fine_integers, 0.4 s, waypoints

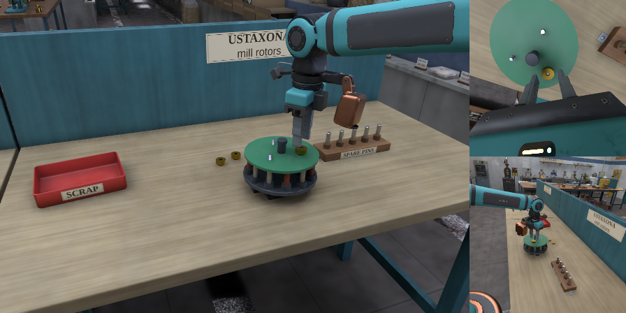R 559 -140 937, 0 0 -100, 7 -100 0, 38. Base. Camera 225 545 1294, 53 -70 -48, -79 -61 0
55933,-14004,93665,-31380,-1069,-36,3760,0,0,0

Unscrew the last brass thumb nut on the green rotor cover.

55681,-13982,91249,-31397,703,-26,3760,-13,-12,0
